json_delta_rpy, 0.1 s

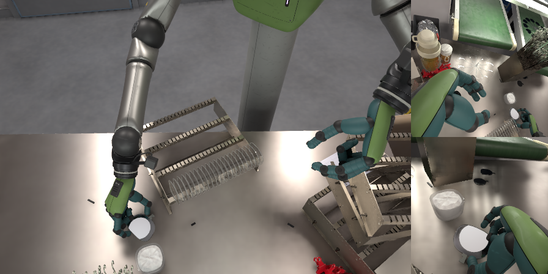R 701 4 9, 5 47 -88, 100 -1 5, 38, tips 16 10 115, 15 83 117, 6 44 74, -10 40 66, -22 39 59. L 486 311 356, 42 -71 -57, -62 -68 39, 24, tips 15 -27 124, 24 -66 125, 6 -66 125, -10 -40 67, -21 -39 60. Camera 842 317 840, -47 -32 -82, -57 82 0

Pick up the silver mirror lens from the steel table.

{"right": {"position": {"x": 0.7, "y": 1.0, "z": -1.4}, "grip": 0.17}}
